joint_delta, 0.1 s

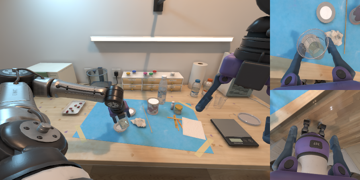R joints 116 1 -80 84 -65 102 -91, 371 67 353, 0 0 -100, 0 -100 0, 100. L joints 44 92 -59 130 54 -74 -64, 384 470 85, 34 30 -89, 90 -38 22, 61. Torso joints 204. Camera 102 66 520, 60 64 -48, 73 -69 0

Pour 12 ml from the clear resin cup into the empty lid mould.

L501496506518552520524497
